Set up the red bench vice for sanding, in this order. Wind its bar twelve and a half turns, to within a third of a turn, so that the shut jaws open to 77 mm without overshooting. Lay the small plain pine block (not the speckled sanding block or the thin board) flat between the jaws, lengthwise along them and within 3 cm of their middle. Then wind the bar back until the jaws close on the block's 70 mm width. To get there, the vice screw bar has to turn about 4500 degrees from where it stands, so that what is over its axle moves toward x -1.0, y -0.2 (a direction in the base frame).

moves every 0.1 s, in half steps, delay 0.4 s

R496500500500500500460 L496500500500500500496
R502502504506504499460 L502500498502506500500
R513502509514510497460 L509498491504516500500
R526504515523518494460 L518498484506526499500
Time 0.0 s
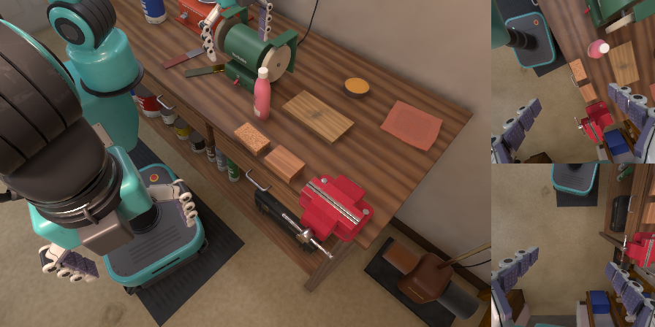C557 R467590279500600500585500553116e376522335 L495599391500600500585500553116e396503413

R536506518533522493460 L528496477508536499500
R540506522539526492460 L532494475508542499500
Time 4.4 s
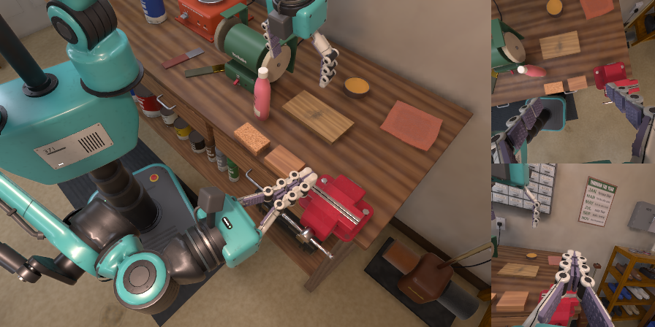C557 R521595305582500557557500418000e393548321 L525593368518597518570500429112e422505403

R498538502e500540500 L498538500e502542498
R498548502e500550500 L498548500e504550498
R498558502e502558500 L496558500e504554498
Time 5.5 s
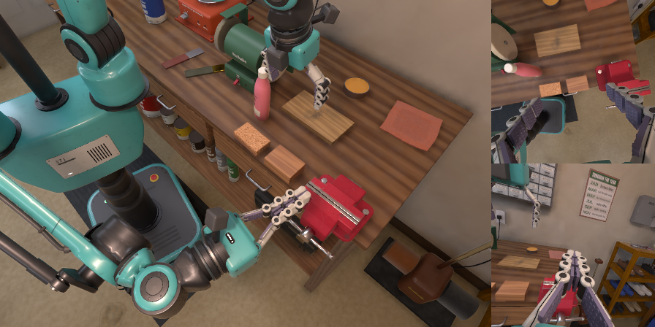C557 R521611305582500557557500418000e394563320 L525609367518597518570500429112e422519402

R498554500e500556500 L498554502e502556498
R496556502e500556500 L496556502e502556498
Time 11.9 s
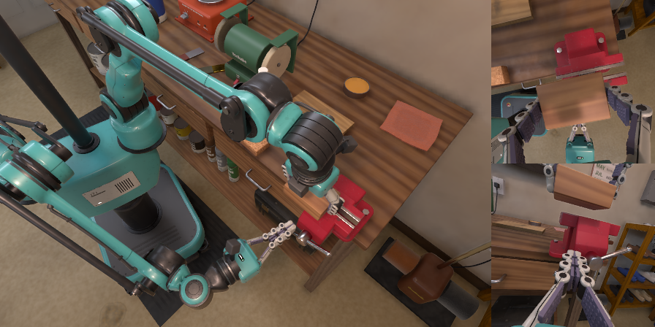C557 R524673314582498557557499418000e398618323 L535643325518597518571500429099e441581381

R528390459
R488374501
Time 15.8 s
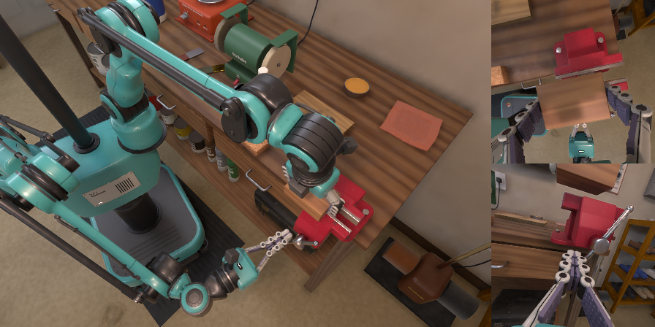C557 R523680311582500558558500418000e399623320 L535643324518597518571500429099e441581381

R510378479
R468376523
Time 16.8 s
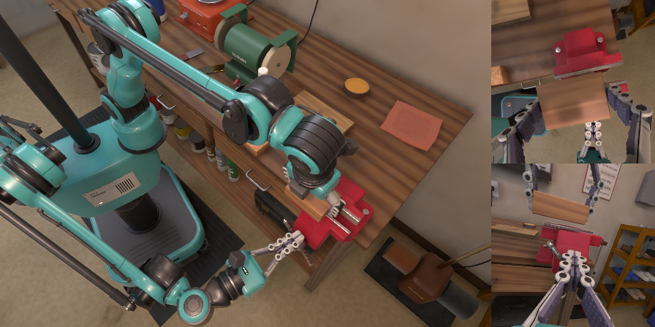C557 R525663306583500555555500417000e395616321 L535643324518597519570500429099e441581381

R583526409
R580466412 L496498500
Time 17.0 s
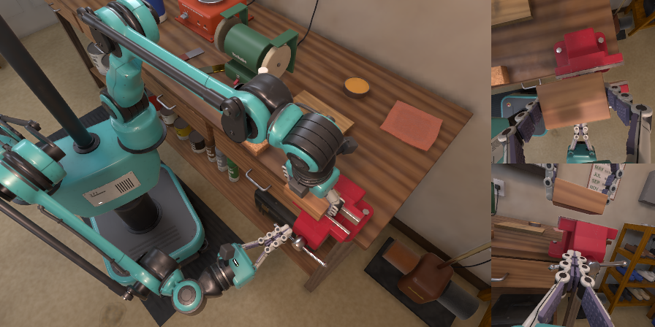C557 R521670311583499556556499417000e395615322 L535643325518597518571500429099e441581381

R556416434
R517380470
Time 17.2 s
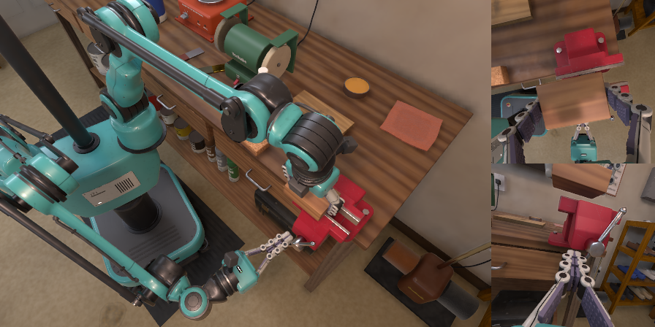C557 R524679308582499557557500418000e398624320 L535643324518597518571500429099e441581381

R475378515
R441394550 L496498502
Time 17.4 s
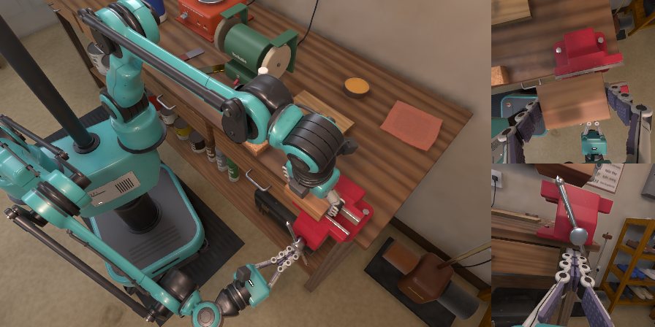C557 R530681301581499558558499419000e401635317 L535643324518597518571500429099e441581381

R414438579
R405504594
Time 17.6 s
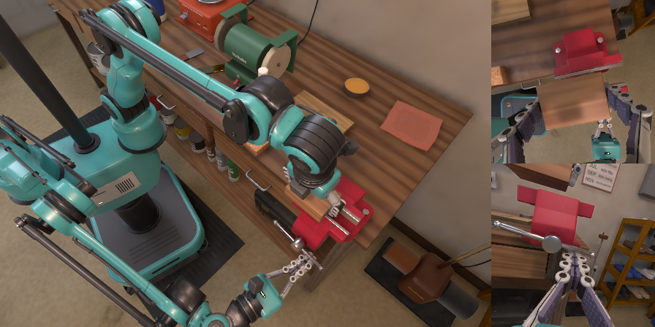C557 R535675296581500558558500419000e401640315 L535644324518597519570500429099e441581381

R418560585
R442606562 L496498502
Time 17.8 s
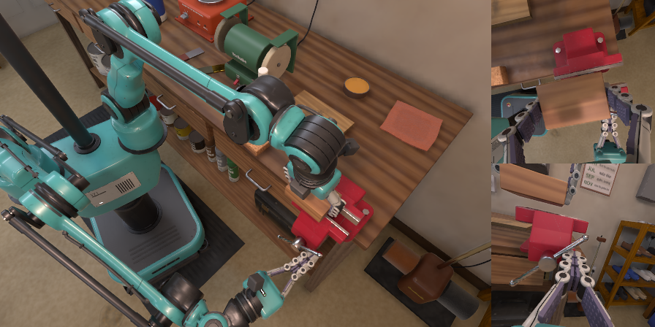C557 R534665296582501557557500418000e400633316 L535644324518597519571500429099e441581381

R484624518
R529622469
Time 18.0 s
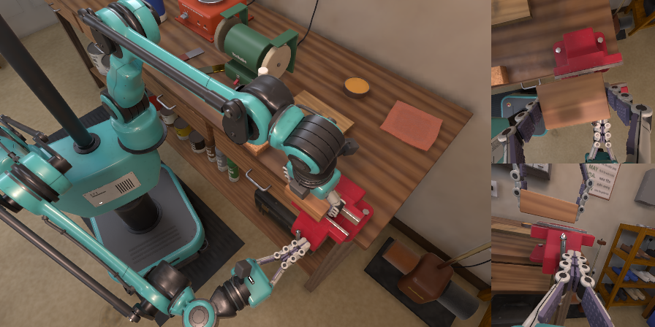C557 R527661301583501556556500417000e396620319 L535643324518597519570500429099e441581381

R564594433
R585540409
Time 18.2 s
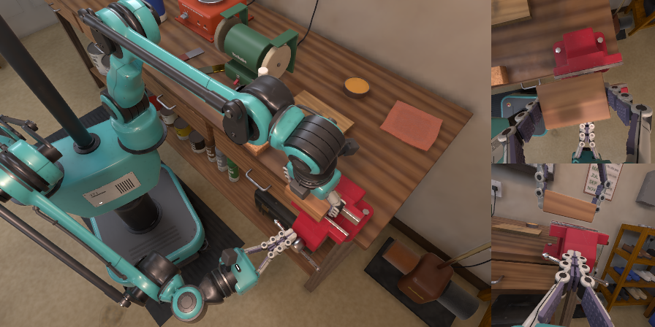C557 R521665308583500556556500417000e394614321 L535643324518597519571500429099e441581381

R580478412 L496500500
R563422425
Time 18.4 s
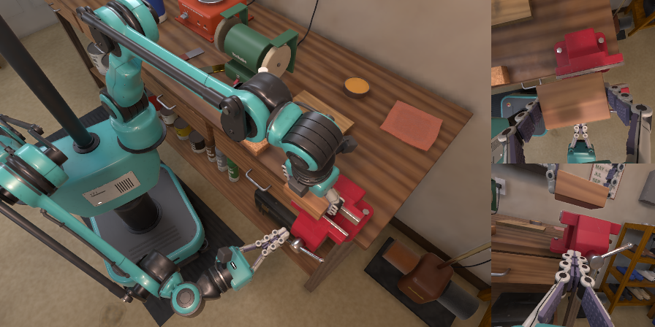C557 R520674310582498557557499418000e396617321 L535643325518597518571500429099e441581381

R526388461
R484372506
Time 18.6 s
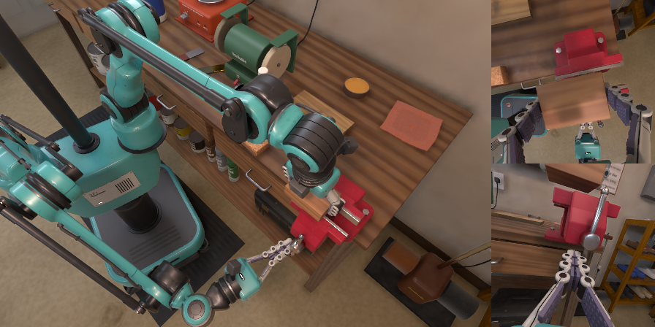C557 R525681304582499558558500418000e399628318 L535643324518597518571500429099e441581381

R448392543
R415428577 L494496503
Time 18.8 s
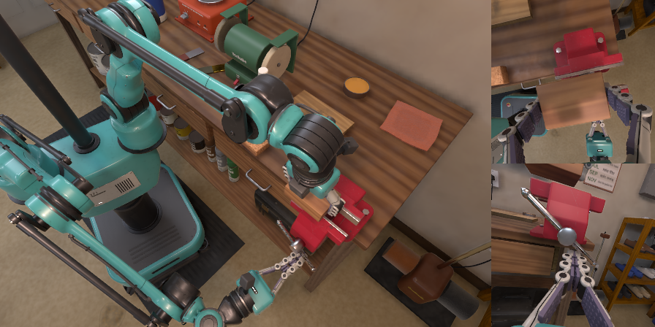C557 R532680297581500558558500419000e401637315 L535644324518597518571500429099e441581381

R405492592
R413552589 L498498500
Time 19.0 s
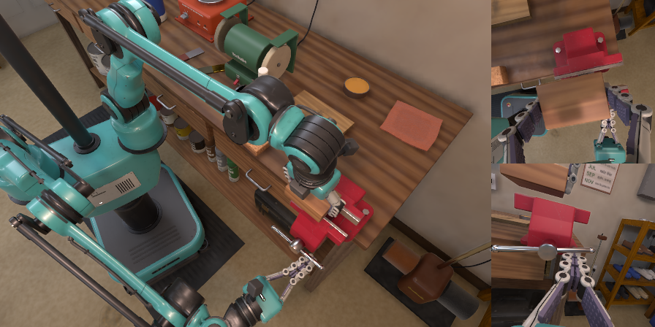C557 R534671294581501558558500419000e401639315 L535644324518597519571500429099e441581381

R438596567
R475624529
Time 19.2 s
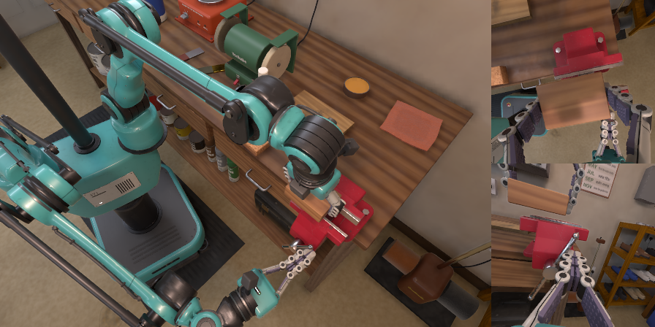C557 R531662297582501557557500418000e398628316 L535644324518597519571500429099e441581381

R520620476
R558604438
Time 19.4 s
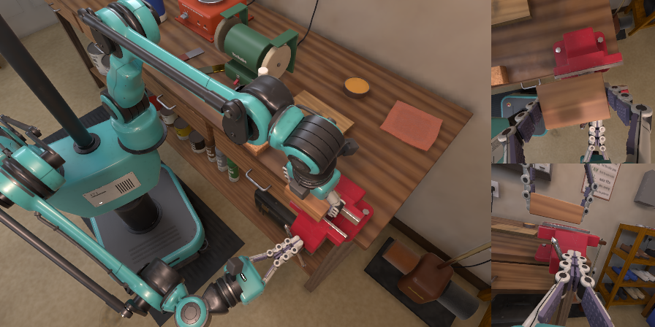C557 R524662303583500556556500417000e395616319 L535644324518597519570500429099e441581381

R580552414 L500502498
R583488407
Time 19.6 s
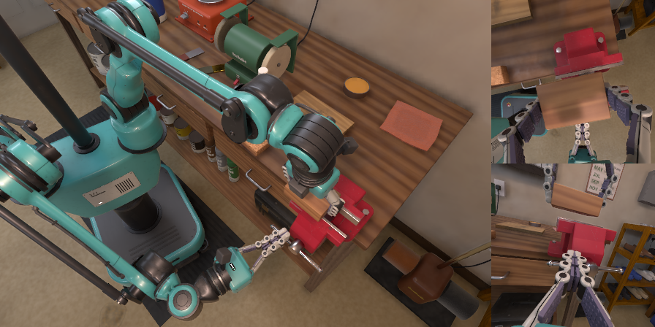C557 R519668308583499556556500417000e394614321 L535643324518597518571500429099e441581381

R569434423
R536390454
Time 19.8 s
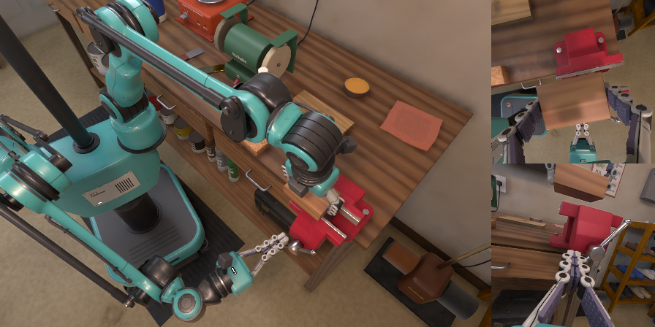C557 R520678307582499557557500418000e397621319 L535643324518597518571500429099e441581381

R494378499
R454386539
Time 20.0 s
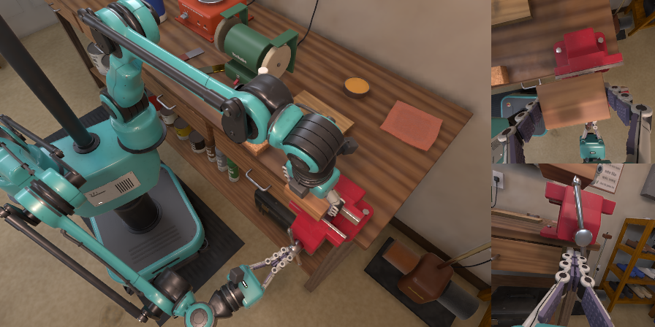C557 R527681301581499558558499419000e399632316 L535643324518597518571500429099e441581381

R423420570
R405480592
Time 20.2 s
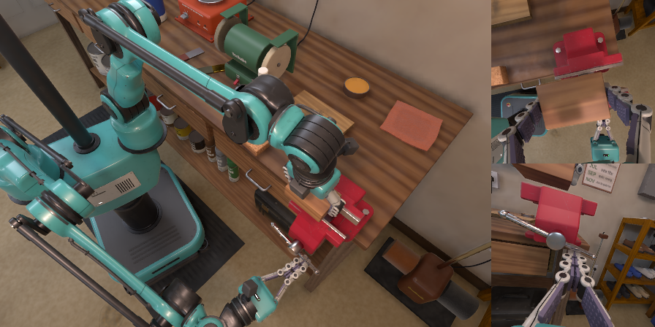C557 R533676294581500558558500419000e400639314 L535644324518597518570500429099e441581381

R411540589
R431590573
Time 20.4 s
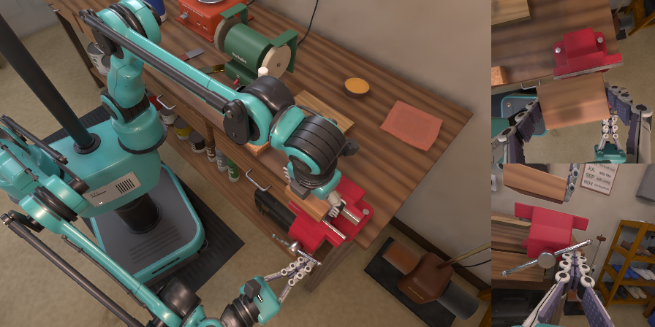C557 R533667294582501558558500418000e399635314 L535644324518597519571500429099e441581381

R464618542 L496498502
R505622493
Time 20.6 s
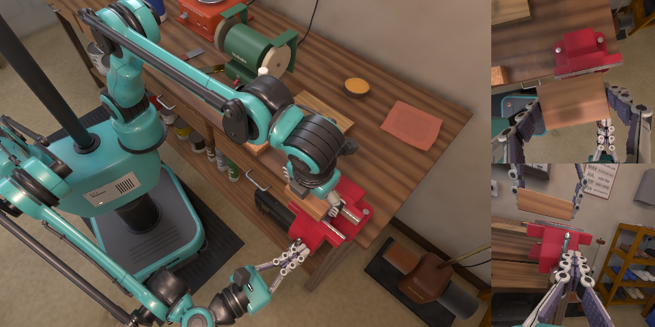C557 R527661298583501556556500417000e396622317 L535643324518597519570500429099e441581381

R533612465
R545580449
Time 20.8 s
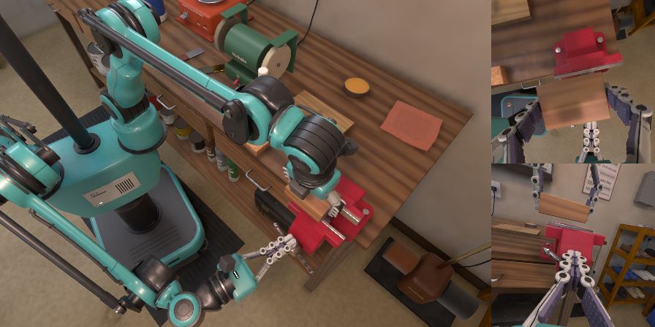C557 R520664305583500556556500417000e393614320 L535643324518597519571500429099e441581381

R538544454 L498500500
R523520472
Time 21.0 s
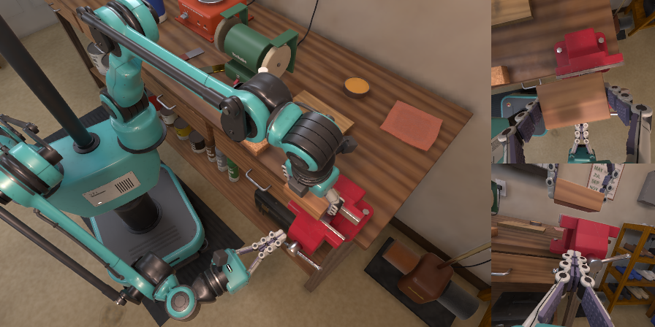C557 R517672308582499557557499418000e394615320 L535643325518597518571500429099e441581381

hold
hold
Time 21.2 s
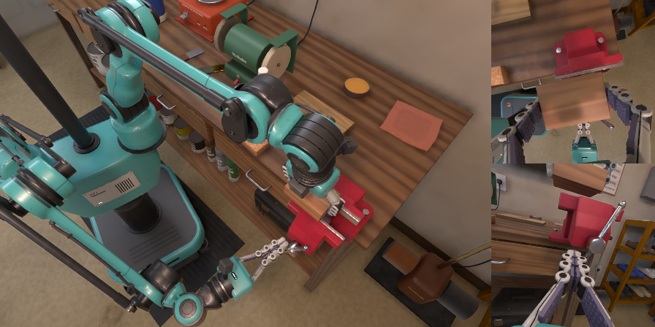C557 R520681305582499557557500418000e397624318 L535643324518597518571500429099e441581381

hold
hold
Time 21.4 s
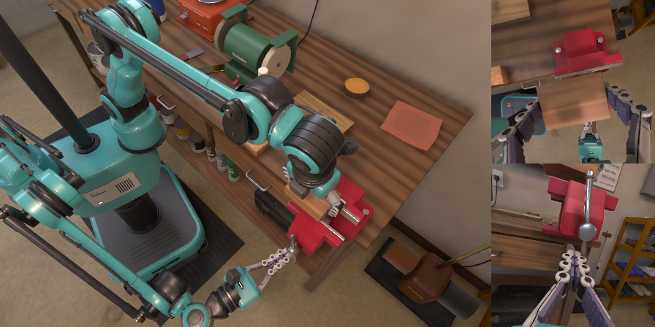C557 R524684301582499558558500418000e399631316 L535643324518597518571500429099e441581381

hold
R513496485
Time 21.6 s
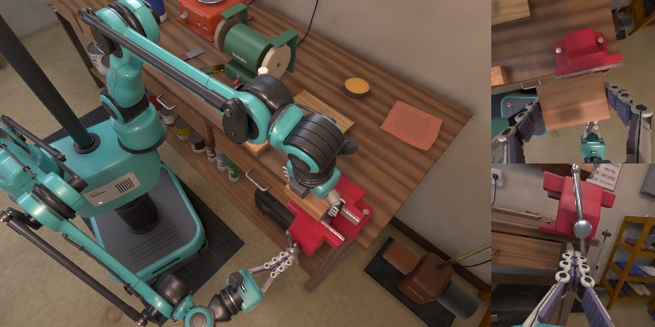C557 R525685300582500558558500418000e399634315 L535643324518597518570500429099e441581381

R529488469
R545464451 L498500500
R551436445
R534400458
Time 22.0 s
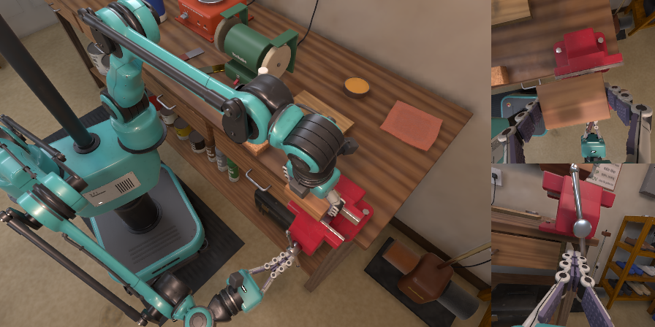C557 R525685300582500557557500418000e399634315 L535643324518597518570500429099e441581381

R508376483
R468378521
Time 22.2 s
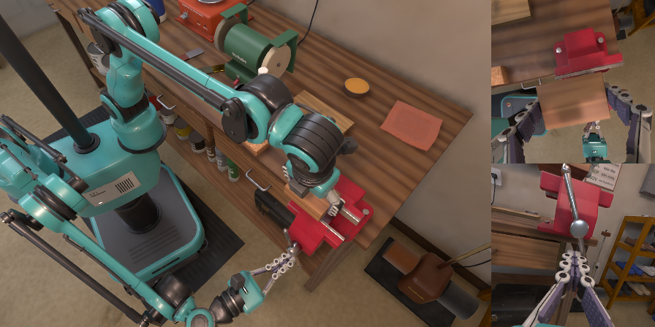C557 R526684299582500558558500418000e400636315 L535643324518597518571500429099e441581381

R435398555
R410446583
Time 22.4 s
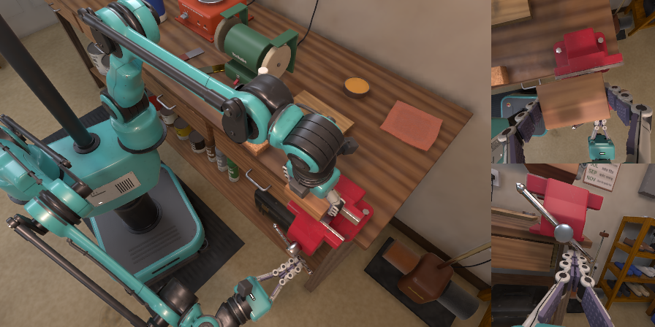C557 R530680295581500558558500419000e400640314 L535643324518597518571500429099e441581381

R405508592
R422566580
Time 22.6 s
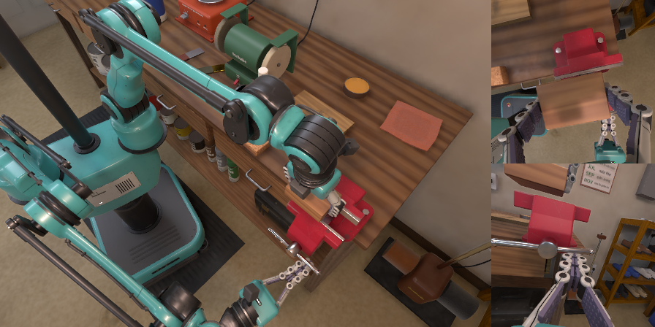C557 R532672292581501558558500419000e399637314 L535644324518597519571500429099e441581381

R446608558 L496498502
R491624511
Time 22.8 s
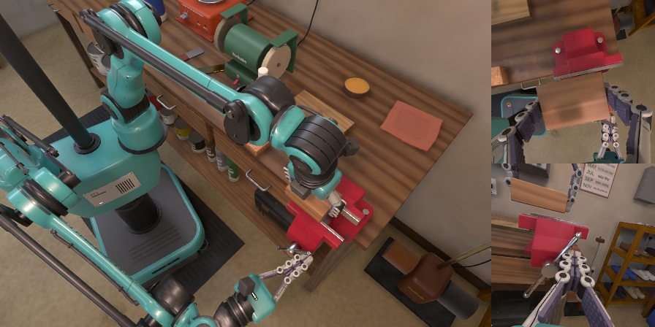C557 R529663295582501557557500418000e397625316 L535644324518597519571501429099e441581381

R533622467
R567588429
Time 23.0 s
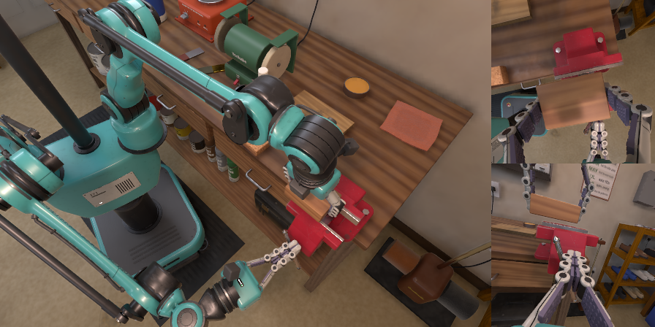C557 R522662300583500556556500417000e393615319 L535644324518597519570500429099e441581381

R583534409
R578468414
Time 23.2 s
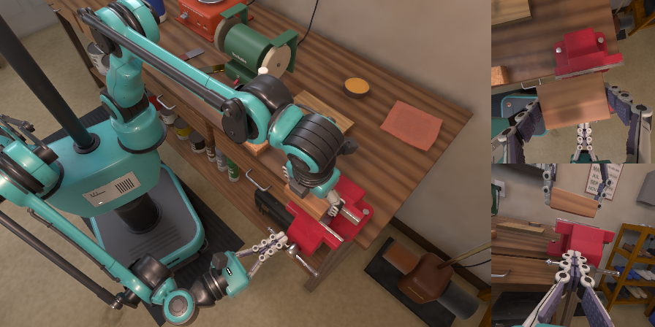C557 R517668306583499556556500417000e393614320 L535643324518597518571500429099e441581381

R561418428 L498500500
R521384468
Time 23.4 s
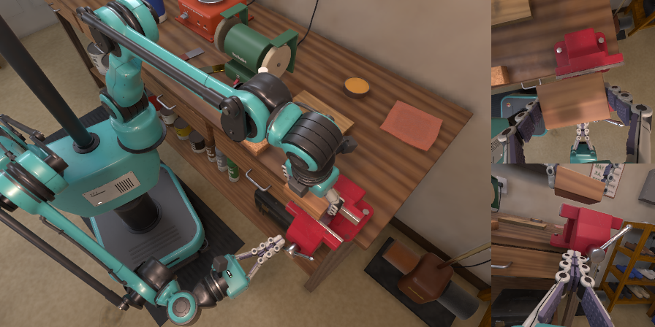C557 R518677305582499557557499418000e396622317 L535643325518597518571500429099e441581381

R481374510
R443396550
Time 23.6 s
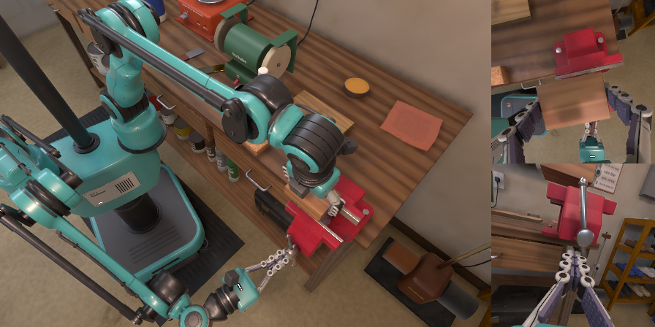C557 R524682299581499558558499419000e399633315 L535643324518597518571500429099e441581381

R414432579
R407500590
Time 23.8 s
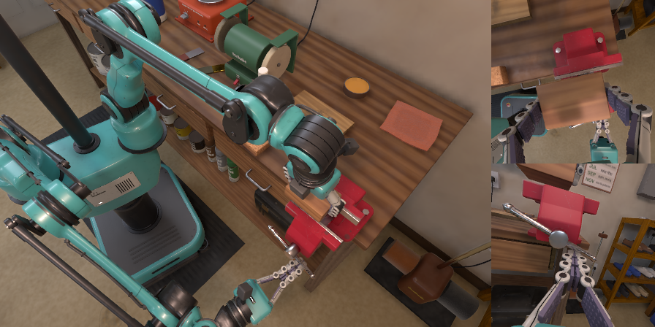C557 R530677293581500558558500419000e400639313 L535644324518597518571500429099e441581381

R414556587
R442600562
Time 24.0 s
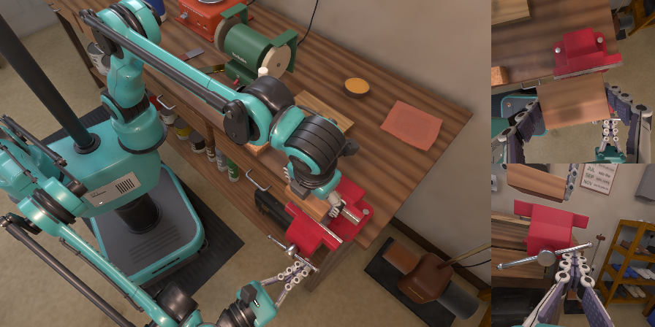C557 R531669291582501558558499418000e398633314 L536644324518597519570500429099e441581381

R478626524
R525620471 L500500498
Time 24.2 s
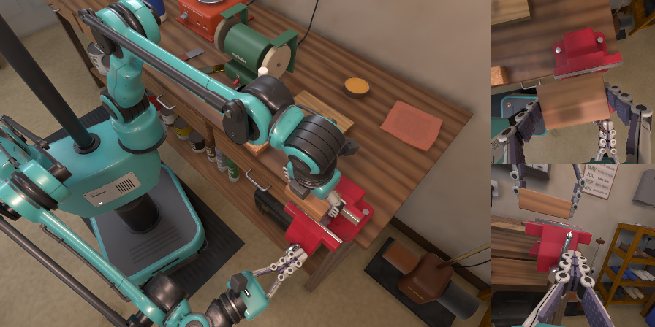C557 R525661296582501557557500418000e395620317 L535643324518597519570500429099e441581381

R560604436
R582544411 L500502498
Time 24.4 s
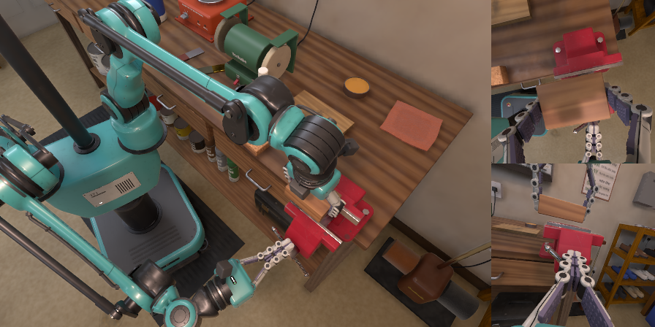C557 R519663302583500556556500417000e392613319 L535643324518597519571500429099e441581381

R583484407
R565428427
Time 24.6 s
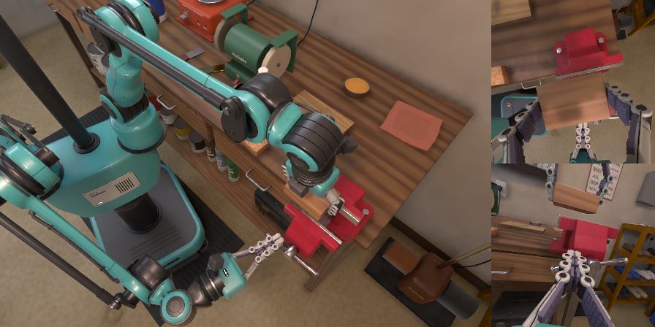C557 R515671306583498556556499417000e394616318 L535643325518597518571500429099e441581381

R534390456
R488378503
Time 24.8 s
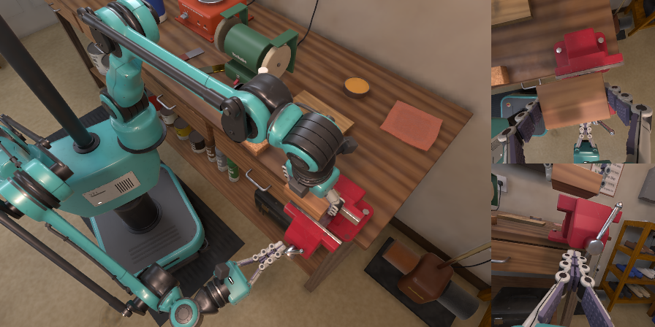C557 R519680302582498558558500418000e397627316 L535643324518597518571500429099e441581381

R450386541
R419426575 L494496503
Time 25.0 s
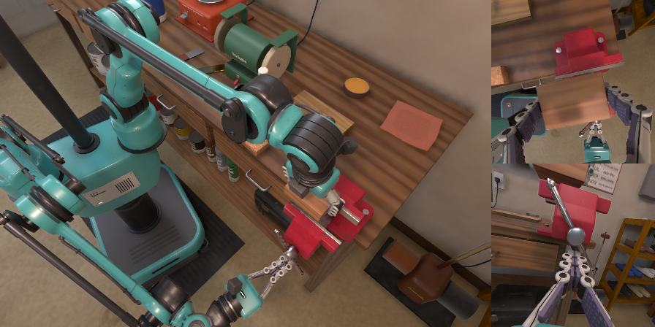C557 R526681295581499558558499419000e399636313 L535643324518597518571500429099e441581381

R405484594
R414548587
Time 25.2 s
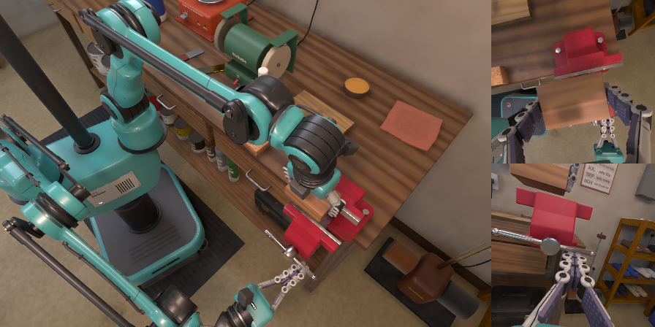C557 R530674290581501558558500419000e399638313 L535644324518597519570500429099e441581381

R433594571
R473622531 L496498500
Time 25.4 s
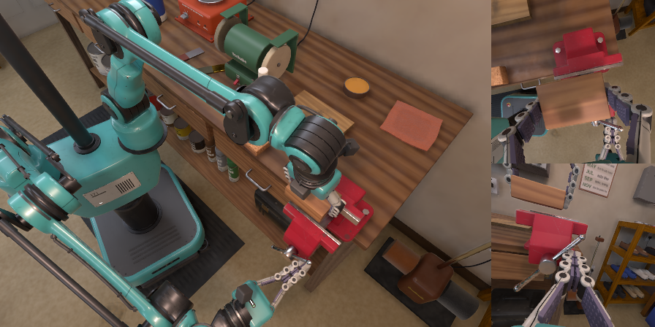C557 R528664291582501557557500418000e396627314 L535644324518597519571500429099e441581381

R516626482
R554606442 L500502496
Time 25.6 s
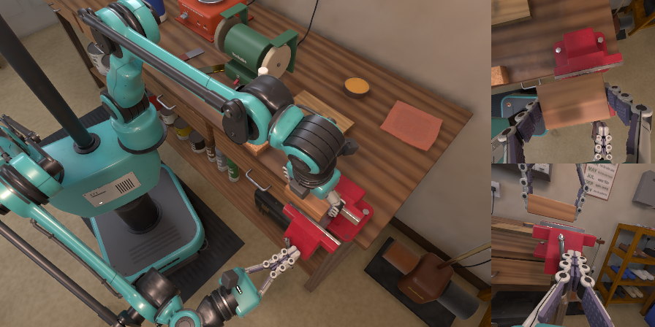C557 R521661297583500556556500417000e393616317 L535644324518597519570500429099e441581381

R580560414
R581492409 L498500500
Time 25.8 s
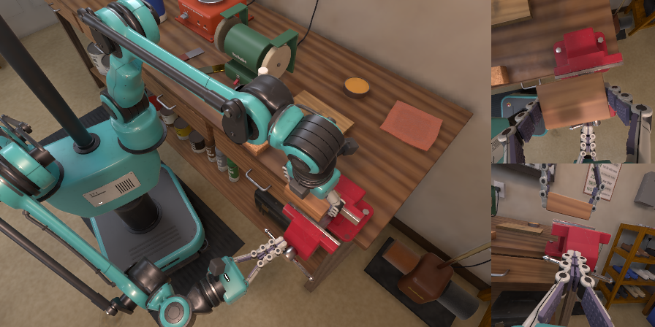C557 R515666303583500556556500417000e392613319 L535643324518597518571500429099e441581381

R572440418
R537396452
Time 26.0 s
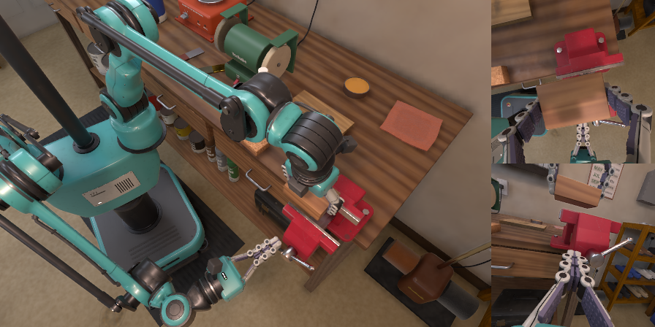C557 R515675304582499557557499418000e395620317 L535643324518597518571500429099e441581381

R497376492 L496498502
R455388537
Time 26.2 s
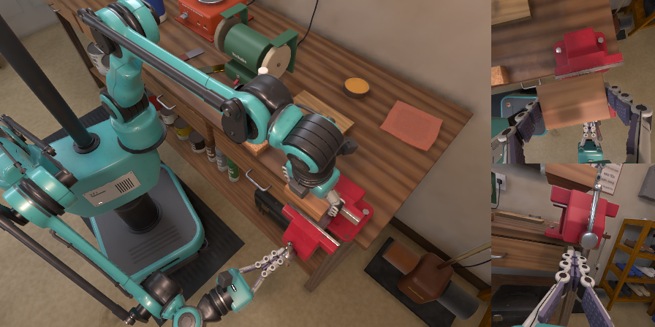C557 R521681298581499558558500419000e398630314 L535643324518597518571500429099e441581381

R424414568
R407476590
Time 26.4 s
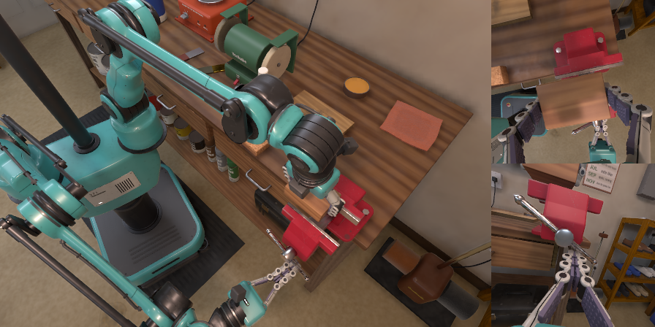C557 R527679291581500558558500419000e399638312 L535644324518597518570500429099e441581381

R409534592
R431586571
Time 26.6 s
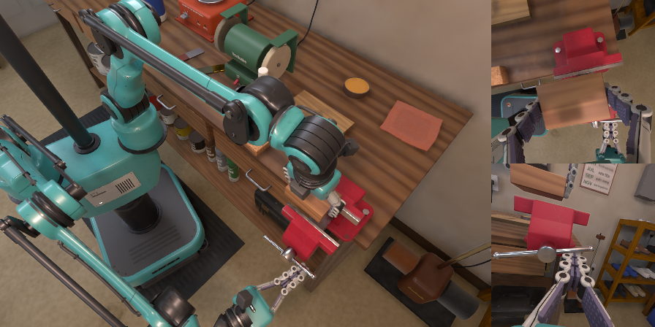C557 R529670289581501558558500419000e398634312 L535644324518597519571500429099e441581381

R462620544 L496498500
R511624489
